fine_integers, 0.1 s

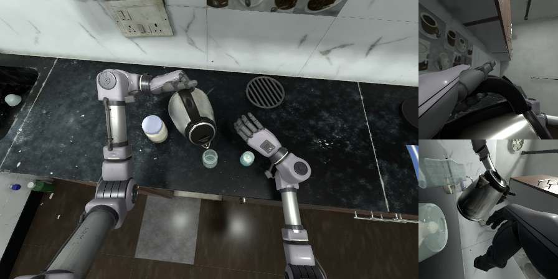R 507 -130 111, 85 29 -43, 6 77 63, 75, tips 15 2 124, 25 92 126, 5 92 125, -15 92 122, -37 91 109. L 528 52 256, -38 -78 -50, -52 63 -58, 0, tips 67 -95 80, 21 -35 71, 5 -35 65, -11 -32 56, -26 -31 60. Base. Camera 215 2 729, 36 1 -93, 3 -100 0
50687,-13010,11059,4627,20357,6882,7503,1491,185,12402,2463,9214,12567,500,9162,12523,-1480,9180,12159,-3720,9051,10855,52756,5156,25556,4392,-22604,10563,0,6683,-9474,7987,2082,-3508,7066,500,-3514,6497,-1075,-3165,5638,-2571,-3132,6006,0,0,0

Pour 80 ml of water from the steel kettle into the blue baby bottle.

50771,-13007,11094,4623,20351,6883,7500,1501,180,12402,2489,9193,12569,500,9166,12518,-1473,9199,12158,-3708,9154,10801,52391,4960,25611,4318,-23020,10512,0,6606,-9502,8014,2103,-3745,6640,500,-3844,6260,-1079,-3383,5425,-2605,-3320,5617,-6,-6,0
